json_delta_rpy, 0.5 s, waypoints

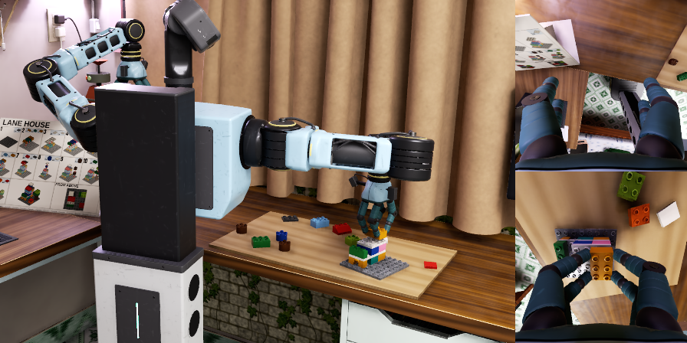R 368 -409 847, 0 0 -100, 90 -43 0, 25, tips 19 -20 130, 19 21 131, -19 21 131, -19 -21 130. L 452 349 1106, 0 0 -100, 0 -100 0, 112, tips 19 66 131, 19 -66 131, -19 -66 131, -19 66 131. Base. Camera -1283 -651 1453, 91 32 -27, 33 -94 1

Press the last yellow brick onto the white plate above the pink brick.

{"right": {"position": {"x": -0.2, "y": 0.7, "z": -14.7}, "rotation": {"roll": 0.0, "pitch": 0.0, "yaw": 0.4}, "grip": 0.09, "thumb": {"thumb_x": -0.1, "thumb_y": 21.8, "thumb_z": -8.8}, "index": {"index_x": 0.0, "index_y": -33.8, "index_z": -17.4}, "middle": {"middle_x": 0.0, "middle_y": -33.4, "middle_z": -17.4}, "ring": {"ring_x": 0.0, "ring_y": 31.0, "ring_z": -15.0}}, "left": {"position": {"x": -0.3, "y": 0.3, "z": 0.0}, "rotation": {"roll": 0.0, "pitch": -0.1, "yaw": 0.0}}, "base": {"forward": -0.1, "left": -0.1, "turn_left": 0.0}}
